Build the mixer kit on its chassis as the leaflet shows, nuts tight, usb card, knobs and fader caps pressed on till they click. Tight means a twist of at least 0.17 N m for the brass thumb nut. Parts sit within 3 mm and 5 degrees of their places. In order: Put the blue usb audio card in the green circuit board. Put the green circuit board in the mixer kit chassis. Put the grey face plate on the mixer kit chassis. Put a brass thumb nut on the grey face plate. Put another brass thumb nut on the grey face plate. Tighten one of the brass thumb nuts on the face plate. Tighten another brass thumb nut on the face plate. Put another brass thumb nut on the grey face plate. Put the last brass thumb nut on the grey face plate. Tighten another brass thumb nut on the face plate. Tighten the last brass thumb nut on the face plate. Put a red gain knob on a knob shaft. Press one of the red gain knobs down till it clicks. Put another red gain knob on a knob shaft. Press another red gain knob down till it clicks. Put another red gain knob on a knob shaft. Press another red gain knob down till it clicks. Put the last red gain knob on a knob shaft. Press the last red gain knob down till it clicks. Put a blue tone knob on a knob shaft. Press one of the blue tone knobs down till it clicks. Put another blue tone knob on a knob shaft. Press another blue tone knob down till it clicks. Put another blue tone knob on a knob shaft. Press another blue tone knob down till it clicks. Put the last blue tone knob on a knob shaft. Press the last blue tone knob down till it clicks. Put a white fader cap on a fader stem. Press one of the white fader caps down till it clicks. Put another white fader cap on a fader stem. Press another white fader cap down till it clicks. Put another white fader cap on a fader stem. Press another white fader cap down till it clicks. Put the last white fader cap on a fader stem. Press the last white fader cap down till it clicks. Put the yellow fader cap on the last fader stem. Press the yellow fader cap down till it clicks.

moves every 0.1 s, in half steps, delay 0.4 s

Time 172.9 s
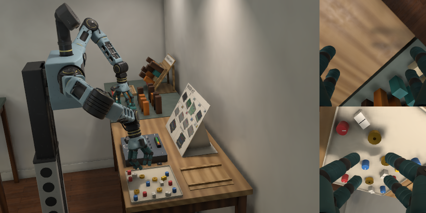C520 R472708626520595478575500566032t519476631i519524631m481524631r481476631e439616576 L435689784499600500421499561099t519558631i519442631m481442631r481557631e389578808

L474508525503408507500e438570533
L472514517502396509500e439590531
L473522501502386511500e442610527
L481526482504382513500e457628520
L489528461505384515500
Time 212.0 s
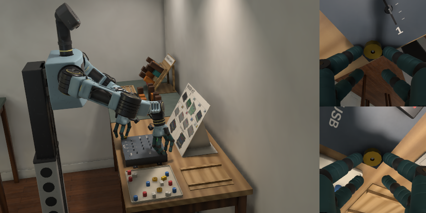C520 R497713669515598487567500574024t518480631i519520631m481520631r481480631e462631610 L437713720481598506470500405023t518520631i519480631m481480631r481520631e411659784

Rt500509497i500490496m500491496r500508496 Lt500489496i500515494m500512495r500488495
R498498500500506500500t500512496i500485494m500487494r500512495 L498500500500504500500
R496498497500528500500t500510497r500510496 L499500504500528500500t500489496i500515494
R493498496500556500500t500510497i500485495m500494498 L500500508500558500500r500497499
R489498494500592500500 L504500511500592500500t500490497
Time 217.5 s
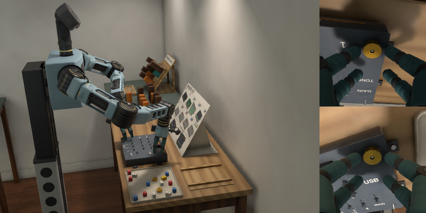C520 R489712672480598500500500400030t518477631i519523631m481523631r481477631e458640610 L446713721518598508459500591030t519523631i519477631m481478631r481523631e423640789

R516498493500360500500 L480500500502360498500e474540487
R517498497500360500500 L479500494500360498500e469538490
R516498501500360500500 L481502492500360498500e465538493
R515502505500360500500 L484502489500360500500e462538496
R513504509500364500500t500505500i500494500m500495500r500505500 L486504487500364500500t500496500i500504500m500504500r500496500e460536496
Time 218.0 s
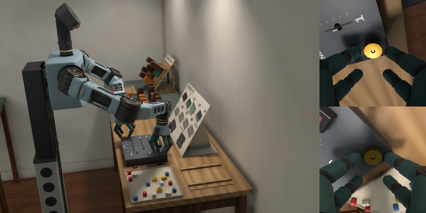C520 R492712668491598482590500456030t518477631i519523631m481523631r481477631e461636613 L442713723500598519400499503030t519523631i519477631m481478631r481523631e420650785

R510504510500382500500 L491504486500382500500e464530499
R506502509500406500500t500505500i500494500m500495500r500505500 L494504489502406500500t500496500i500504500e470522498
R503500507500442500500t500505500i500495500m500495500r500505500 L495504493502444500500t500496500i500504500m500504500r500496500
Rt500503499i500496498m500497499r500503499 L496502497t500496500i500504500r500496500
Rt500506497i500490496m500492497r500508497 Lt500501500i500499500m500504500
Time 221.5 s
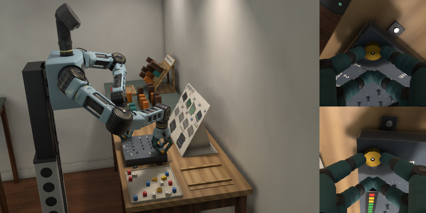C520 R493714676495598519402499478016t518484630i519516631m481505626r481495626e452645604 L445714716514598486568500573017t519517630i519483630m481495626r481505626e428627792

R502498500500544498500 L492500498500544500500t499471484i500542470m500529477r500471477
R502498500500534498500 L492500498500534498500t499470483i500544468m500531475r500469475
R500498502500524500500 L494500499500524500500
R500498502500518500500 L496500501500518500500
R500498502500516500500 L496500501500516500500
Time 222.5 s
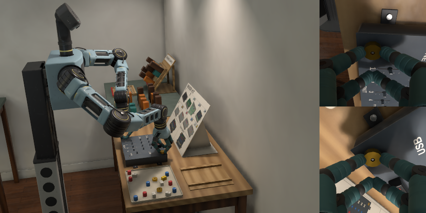C520 R495714676506598519407499536016t517484630i519516631m481505626r481495626e450646602 L443714715504598481597500522016t519516630i519484630m481496626r481505626e430621790

R500498502500516500500 L496500501500516500500
R500498502498516498500 L496500501500516500500
R500498502498516498500 L496500501500516498500
R500498500500516500500i499455465 L496500501500516498500
R500498500500516500500 L496500501498516500500
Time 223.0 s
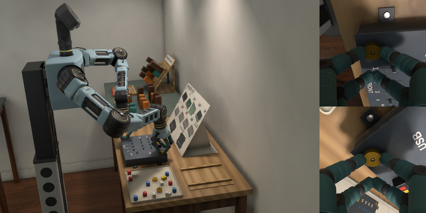C520 R496714675509598518412499547016t517484630i519516631m481505626r481495626e450647602 L442714714502598480599500511016t519516630i519484630m481496626r481505626e431620790

R500498500500518500500i499455465 L496500501498518500500
R500498502500518498500i499455465 L496500501500518500500
R500498502500516498500i499455465 L496500501500516498500
R500498500500516500500t502531482i499455465 L496500501500516498500
R500498500498516500500i498455465 L496500501500516500500i501543467
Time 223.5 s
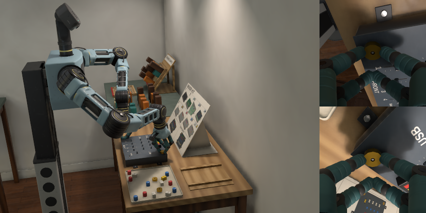C520 R496714675510598517418499557016t517484630i519516631m481505626r481495626e450648602 L442714714500598480600500500016t519516630i519484630m481496626r481505626e432619789

R500498500498518500500i498455465 L496500501500518500500
R498498500500518500500i498455465 L496500501500518500500
R498498500500516500500i498455465 L496500501500518498500
R498498500500516498500i498455465 L496500501500516500500
R498498500500516498500i498455465 L496500501500516500500
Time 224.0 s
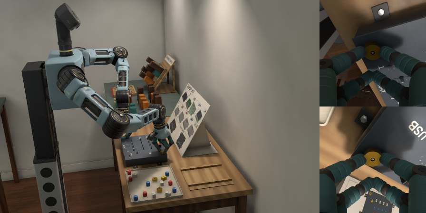C520 R497714675513598515425499566016t518484630i519516630m481505626r481495626e449648602 L441714714498598480599500488016t519516630i519484630m481496626r481505626e432618788

R498498500500512500500i498455465
Ri498455465 Li501544467
Ri498455465
Ri498455465 Li501544467
Ri498455465 Li501544467
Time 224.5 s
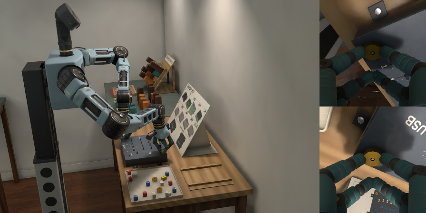C520 R497714675515598514433500574016t518484630i519516630m481505626r481495626e449649603 L440714715495598481597500476016t519516630i519484630m481496626r481505626e433617787

Rt501524488i498463477m500476483r500525482 Lt499477489i501536478m500524483r500475483
Rt500509497i499486494m500491495r500509495 Lt500492497i501514495m500509495r500491495
Rt500499500i500501500m500501500r500499500 Lt500501500i500499500m500499500r500501500
Rt500497500i500503500m500503500r500497500 Lt500503500i500497500m500497500r500503500
Rt500496500i500505500m500504500r500495500 L498500502t500505500i500495500m500496500r500505500
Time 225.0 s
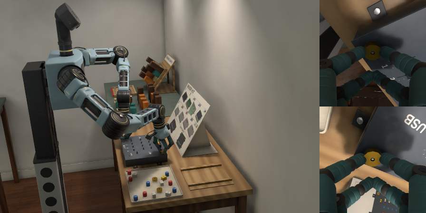C520 R497714674514598513435499576016t518484630i519516630m481505626r481495626e449649603 L440714715495598481597500474016t519516630i519484630m481496626r481505626e433617787

Rt500494500i500506500m500511502r500488502 Lt499507500i500494500m500488502r500511502
Rt501494500m500513503r500487503 Li500493500m500487503r500513503
Rt501498500m500512503r500489503 Lt499502501i500493501m500488504r500511504
Ri500501500m500508502r500493502 Li500494501m500492503r500508503
Rm500505502r500495502 Lt500499501
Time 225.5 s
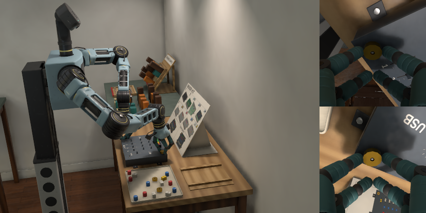C520 R497713675515598513435499576024t518480630i519520631m481509627r481491627e449649603 L440714715495598481596500473024t519520630i519480630m481492627r481509627e433617787

R498498500r500497501 L498498500i500502500
R498486491500502500500 L498486502500496500500m500498500e499486504
R496474479500504498500 L501466504498488500500i500504500r500501500e493474513
R496464450500510498500 L506438509500466500500
R493462423502516498500 L513418517500444500500
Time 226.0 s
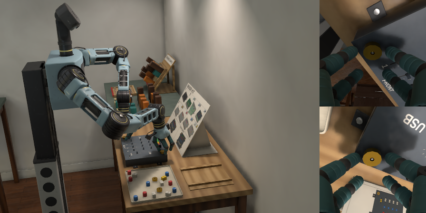C520 R497713675515598513435500576031t519476631i519524631m481523631r481478631e449649603 L440713715495598481596500473036t518524631i519472631m481478631r481523631e433617787

R492472396503520496500 L520416524500418500500
R492486378503524496500 L526430534500398500500
R492496368501526496500e443444417 L529456540500388500500
R492498366501526496500 L532480545500382500500
R492500366503526496500 L531496547500382500500
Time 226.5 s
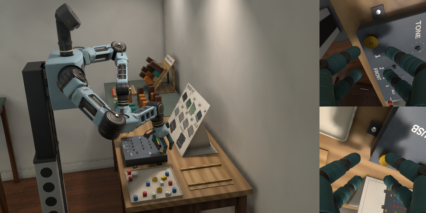C520 R497707664517598513441500581031t519476631i519524631m481524631r481477631e446646595 L442702717500598480600500498031t518524631i519476631m481476631r481524631e430611792

R492500366503526496500 L527500548500382500500
R490506365501526496500 L522500551500382500500e485512513
R490516369501526496500 L520498553500382500500
R490532378501524494500 L518500555500382500500
R491544390501522496500 L516500554500382500500
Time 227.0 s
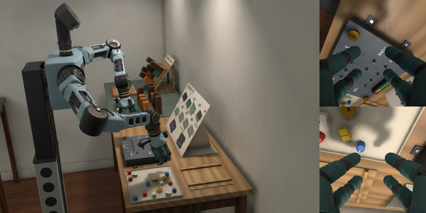C520 R495706634523597511459499591031t519476631i519524631m481524631r481477631e433633577 L450694727515598487564500577031t518524631i519476631m481476631r481524631e422609800

R494544417499516496500 L514500554502382498500e498512502
R495532446498512498500 L510500551502382500500e500510500
R495516473 L508500551500382500500e498512500
L504500550500380500500e498510500
L503500547500382498500
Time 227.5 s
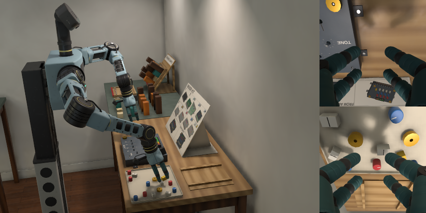C520 R494713606528596508477499597031t519476631i519524631m481524631r481477631e423620568 L455694739519598504476500597031t518524631i519476631m481476631r481524631e418613803

L499498545500382498500
L500500541500382500500
L500500539500382500500e493508505
L501500535502382500500e495506503
L500498533502382500500e491506506
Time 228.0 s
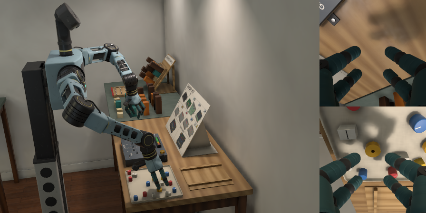C520 R493716601529596506480500598031t519476631i519524631m481524631r481477631e422620568 L456695750507598518407500537031t518524631i519476631m481476631r481524631e417615804

L502498531500382500500e486506509
L502500529500384500500e486504509
L507500526500384500500
L507498524500382500500
L512498523500382498500
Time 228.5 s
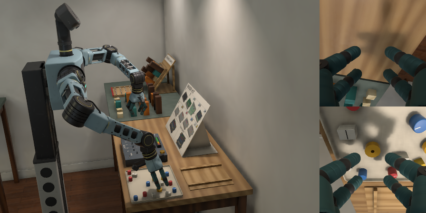C520 R493716601529596506480500598031t519476631i519524631m481524631r481477631e422620568 L456694759489598517416499446031t518524631i519476631m481476631r481524631e415617805

L514500523500384500500
L514500521500392500500
L514500519500404500500e486498507
L511498515502428500500
L508498510500452500500
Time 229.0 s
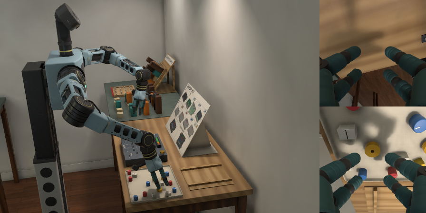C520 R493716601529596506480500598031t519476631i519524631m481524631r481477631e422620568 L459694764480598501494499400031t518524631i519476631m481476631r481524631e411619807

L503500505500476500500
L500500502
L498500502500498498500
hold
hold
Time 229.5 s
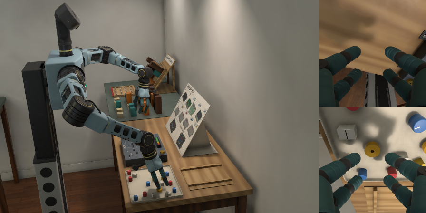C520 R493716601529596506480500598031t519476631i519524631m481524631r481477631e422620568 L462694767483598489552500415031t518524631i519476631m481476631r481524631e407619809

R502504502
R504510501 L498498500
R506516501
R504520501
R502522502
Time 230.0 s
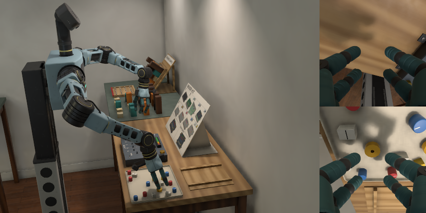C520 R493716601529596506480500598031t519476631i519524631m481524631r481477631e422620568 L462695767484598489554500416031t518524631i519476631m481476631r481524631e407619810

R500518502
R498512502
R498506500t500505501i500495500m500495500r500505500
Rt500509501i500490500
Rt500504500i500496500m500495500
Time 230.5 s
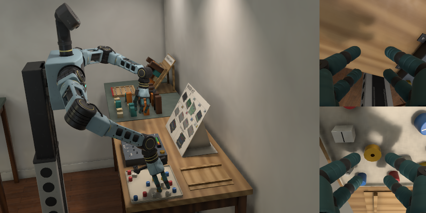C520 R495721601528596506480500598031t519476631i519524631m481524631r481477631e423623569 L462694767484598489554500416031t518524631i519476631m481476631r481524631e407619810

Rt500503500m500495500r500505500
R498500502t500500499i500501500m500495500r500505500
Rt500502500i500498500m500499500r500501500
Rt500505498i500492498m500495498r500504498
Rt500509497i500486496m500490496r500509496
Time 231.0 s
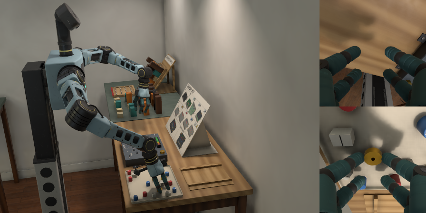C520 R495722601529596506480500598022t519481632i519520631m481519631r481481631e423624570 L462694767484598489554500416031t518524631i519476631m481476631r481524631e407619810

Rt500510496i500484494m500487494r500512495
Rt500506498i500489496m500495498r500505498
Rt500503499i500493498m500503501r500497501
hold
R498496500
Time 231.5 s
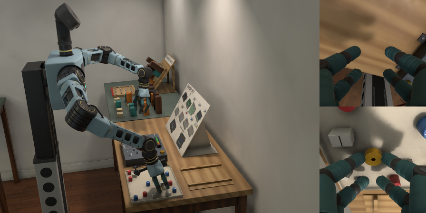C520 R495722601529596506480500598019t519483631i519519631m481510629r481489629e423625570 L462694767484598489554500416031t518524631i519476631m481476631r481524631e407619810

R498482500
R499464504
R498436522500498500500
R495418546500494500500
R492422582500490500500i500492497
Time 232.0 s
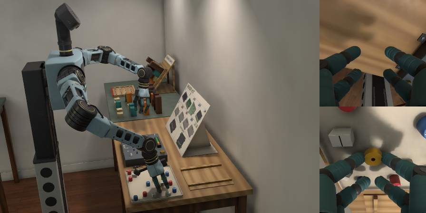C520 R495722601529596506480500598020t519483631i519519631m481511629r481489629e423625570 L462694767484598489554500416031t518524631i519476631m481476631r481524631e407619810

R489438614500488500500t499505499i500491497m500498500r500502500
R489464636500486500500t499506498i500489496m500497499r500503499
R489484645500484500500t500508498i500488496m500495498r500505498
R491496647502482500500t500507498i500490496m500498499r500502499e556574546
R489498649502482500500t500504499i500494498m500503501r500497501
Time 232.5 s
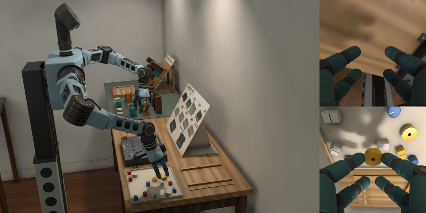C520 R494707611529596507476500597020t519483631i519518631m481511629r481488629e422619568 L462694767484598489554500416031t518524631i519476631m481476631r481524631e407619810

R489498649502482498500
R487498648500484498500i500493498
R487498646500484500500
R487498646500484500500
R487498648502484500500i500492498m500499500r500501500e556548607
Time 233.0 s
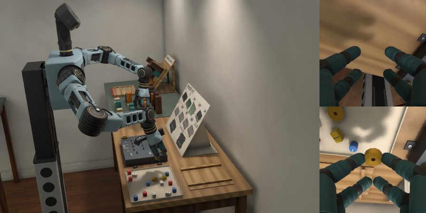C520 R492705644527596511464500593019t519483631i519519631m481509628r481490628e432633576 L462694767484598489554500416031t518524631i519476631m481476631r481524631e407619810

R487498648502484498500
R487496646502482498500t500505498i500490497m500498499r500502499
R487496646500482498500t500506498i500489496m500497499r500503499
R487496646500482500500t500507497i499488495m500496498r500504498
R487498644500484500500t500508497i499486495m500495498r500505498
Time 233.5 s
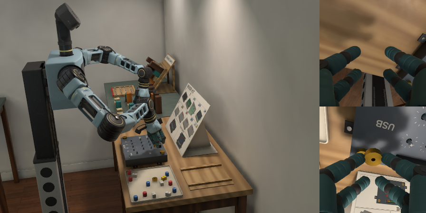C520 R490705678525596514452500588020t518483631i519519631m481511629r481488629e445649597 L462694767484598489554500416031t518524631i519476631m481476631r481524631e407619810

R487498636502484498500t500509497i499485494m500495498r500505498
R487500624502486498500
R491504596502490498500i499485495
R494508562502492498500i499485495
R496508530
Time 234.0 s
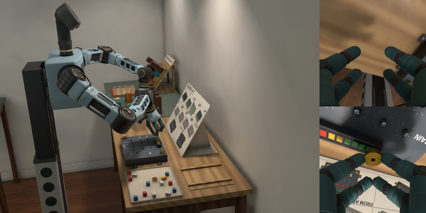C520 R487704712523596516441500581019t518483630i519518631m481507627r481492627e454654626 L462694767484598489554500416031t518524631i519476631m481476631r481524631e407619810

hold
Rt500507498i499487495m500499500r500501500
Rt500504499i499492497m500504501r500496501
Rt500503500i499494498m500505502r500495502
Ri499494498
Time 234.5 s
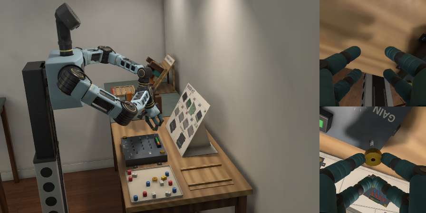C520 R485706730522596519436500576018t518483630i519518631m481506627r481493627e454652645 L462695768484598489554500416031t518524631i519476631m481476631r481524631e407619810

Rt500504499i499494498
R499498496i499494498
R499498494i499494498
Ri499493498
Ri499493498
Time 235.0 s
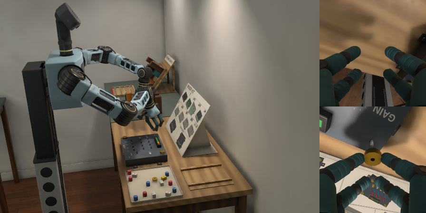C520 R486706730523596519435500576020t518482631i519518631m481511629r481489629e453653645 L462695768484598489554500416031t518524631i519476631m481476631r481524631e407619810

Ri499493498
Ri498493498
Ri498493498
R498502498i498493498
R498506498i498493498
R496510497498500500500i498493498
R496512497i498493498
R496512497i498493498
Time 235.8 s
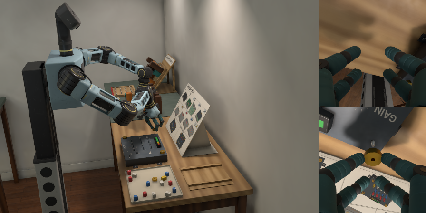C520 R486706730523595519436500576020t518482631i519518631m481511629r481488629e453653645 L462694767484598489554500416031t518524631i519476631m481476631r481524631e407619810

R496510497i498493498
R498510498i498493498
R499510496i498493498
R498512498i498493498
R498512498i498493498
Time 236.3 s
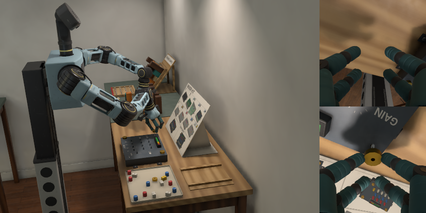C520 R486709730523596518436501576020t518482631i519518631m481511629r481488629e453653645 L462694767484598489554500416031t518524631i519476631m481476631r481524631e407619810

R498510498i498493498
R498508498i498493498
Ri498493498
Ri498493498
R498500498i498493498
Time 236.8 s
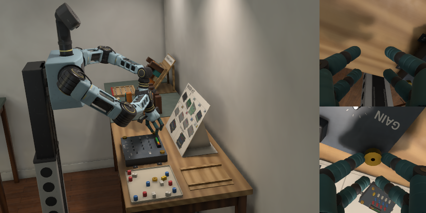C520 R486711730523596518436501576020t518482631i519518631m481511629r481488629e452654646 L462694767484598489554500416031t518524631i519476631m481476631r481524631e407619810

Ri498493498
Ri498493498r500501500
Rt500502499i499497499
Rt500499500i500501500r500499500
Rt500498500i500503500m500503500r500497500
Rt500496500i500504500m500505500r500495500
Rt500494500i500506500m500509501r500492501
Rt500496500i500503500m500509501r500492501
Rm500507501r500493501
Rm500505501r500495501
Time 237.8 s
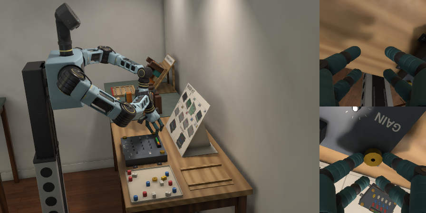C520 R485712729523596518436501576023t519481631i519520631m481512629r481487629e452654646 L462694767484598489554500416031t518524631i519476631m481476631r481524631e407619810

hold
hold
R499490496500498500500 L500498492
R498476489500496500500 L504498480
R498464471500484500500 L512498460
R499458445500468500500 L523500435
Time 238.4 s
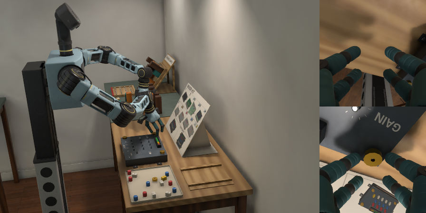C520 R485712729523596518436501576032t519476631i519524631m481523631r481477630e452654646 L462694767484598489554500416031t518524631i519476631m481476631r481524631e407619810

R499466414500450500500m500501500 L534498411
R496480387500434500500 L540498394
R495492371500424502500 L542504384e578510434
R493498364500420502500 L542512382
R493500362500418502500 L540524390
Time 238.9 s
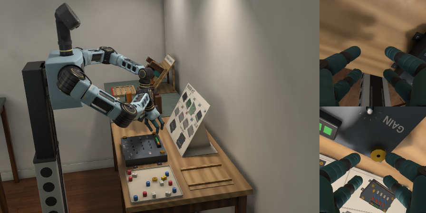C520 R485707725521596520429501570032t519476631i519524631m481523631r481477631e454653640 L464695762483598489554500416031t518524631i519476631m481476631r481524631e411620807

R493500360500418502500 L536538401
R493500360500418502500 L528542422
R494500358500418502500 L519534445
R494498358500418502500 L510520469
R494498358500418502500 L502508488
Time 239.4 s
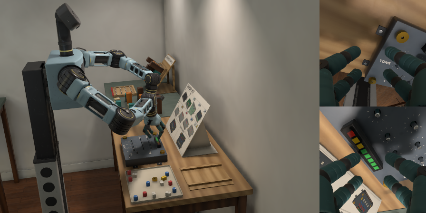C520 R484705698507596529402501520032t519476631i519524631m481524631r481477631e454648610 L474697737483598489554500416031t518524631i519476631m481476631r481524631e428623792

R494498356498418502500
R494500356498418502500
R494506356500420502500 L498500502500500500500
R496516356500420502500
R497532371500428502500
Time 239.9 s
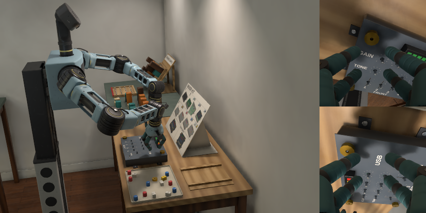C520 R483705665488596527410501457032t519476631i519524631m481524631r481477631e446638589 L479703724483598489554500416031t518524631i519476631m481476631r481524631e435628781

R498550396498442500500
R498554430498462500500
R497544463498478500500
R496526487
hold
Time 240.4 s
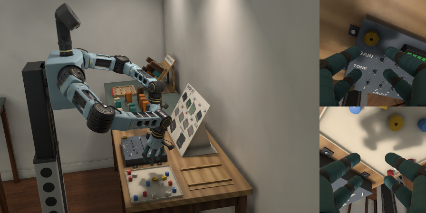C520 R483707633474595515452501413032t519476631i519524631m481524631r481477631e439631580 L479704724483598489554500416031t518524631i519476631m481476631r481524631e435628781

hold
hold
R498498500
hold
L497500504
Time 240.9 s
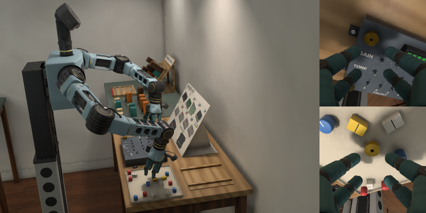C520 R482716623472595510468500405032t519476631i519524631m481524631r481477631e438633580 L479704724483598489554500416031t518524631i519476631m481476631r481524631e435628781

hold
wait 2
R495504503 L498502502
R493508503 L498506502
R493516505 L495514503
R493520503 L495520503
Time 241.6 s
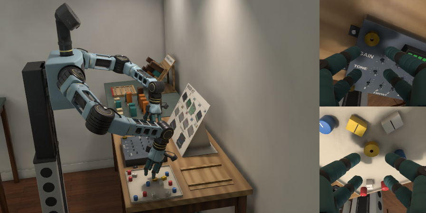C520 R482716623472596509468500405032t519476631i519524631m481524631r481477631e438633580 L479704725483598489554500416031t518524631i519476631m481476631r481524631e435628781

R493522503 L495526503
R495518503 L498530502
R498512502 L498530502
R498508502t500505500i500494500m500495500r500505500 L498524502
Ri500490500m500490500r500509500 L497516504
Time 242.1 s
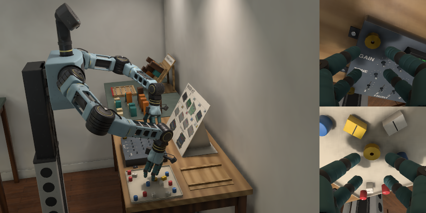C520 R482719623472595509468500405032t519476631i519524631m481524631r481477631e438634580 L479707725483598489554500416031t518524631i519476631m481476631r481524631e434629781

R498500502t500505500i500495500m500496500r500504500 L496510501t500495500i500505500m500505500r500494500
Rt500505500i500495500m500495500r500504500
Rt500502499i500497499m500498499 L498502502t500495500i500505500m500505500r500494500
Rt500504498i500491497m500493498r500507498 Lt500497500i500505500m500505500r500494500
Rt500508497i500486495m500488496r500512496 Lt500500499i500505500m500505500
